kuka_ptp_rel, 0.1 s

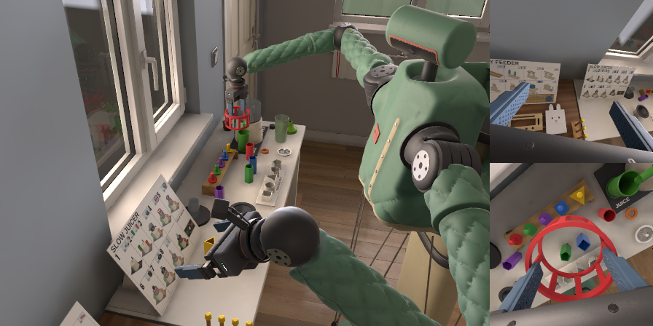R joints 71 93 -81 111 -92 80 55, 565 -663 315, 0 1 -100, -60 -80 -1, 82. L joints 10 74 22 114 -79 72 -6, 661 547 656, 66 -49 -57, -54 -84 10, 110. Torso joints 860. Base. Camera 614 1144 1230, -4 -83 -55, -100 4 1

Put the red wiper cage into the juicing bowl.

R: PTP_REL {A1 1.78, A2 1.02, A3 -1.95, A4 -1.89, A5 0.35, A6 -0.28, A7 -1.02}
R: GRIP(87.0)
